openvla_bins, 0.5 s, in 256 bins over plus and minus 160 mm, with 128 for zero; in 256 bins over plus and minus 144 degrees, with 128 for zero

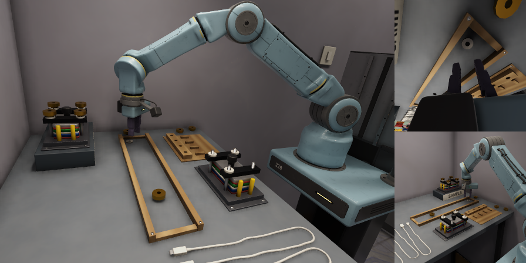R -204 0 716, -11 93 35, 30 -30 91, 25. Camera 318, 11 -93 -34

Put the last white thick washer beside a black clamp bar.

118 132 138 128 127 127 87
